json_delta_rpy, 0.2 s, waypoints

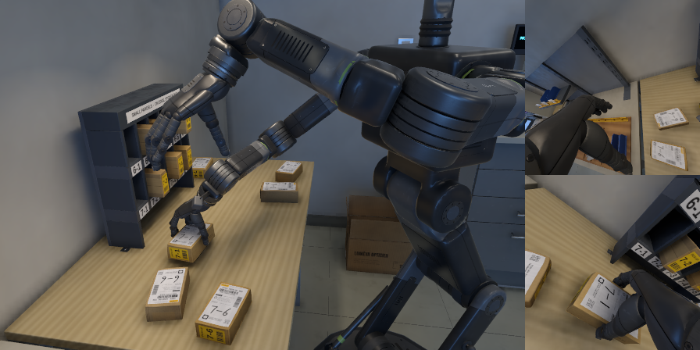R 556 -209 847, 0 0 -100, 78 -63 0, 76, tips 15 1 126, 24 92 126, 6 92 126, -10 40 60, -21 40 55. L 567 95 1202, 0 0 -100, -100 0 0, 96, tips 15 12 123, 21 -106 124, 4 -106 125, -13 -107 122, -28 -104 102. Base. Camera 641 686 1412, -30 -87 -40, -94 33 -3

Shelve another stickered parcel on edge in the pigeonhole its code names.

{"right": {"position": {"x": -7.2, "y": -8.0, "z": 10.7}, "rotation": {"roll": 0.1, "pitch": 0.0, "yaw": 12.9}, "grip": 0.64, "thumb": {"thumb_x": 0.6, "thumb_y": 14.8, "thumb_z": 1.7}, "index": {"index_x": -0.9, "index_y": -12.0, "index_z": 0.6}, "middle": {"middle_x": -0.1, "middle_y": -8.8, "middle_z": -0.4}, "ring": {"ring_x": -0.1, "ring_y": 0.6, "ring_z": -1.8}, "little": {"little_x": 0.2, "little_y": 0.0, "little_z": -1.7}}, "left": {"position": {"x": -0.4, "y": -0.2, "z": 0.2}}, "base": {"forward": 0.0, "left": 0.2, "turn_left": 0.0}}
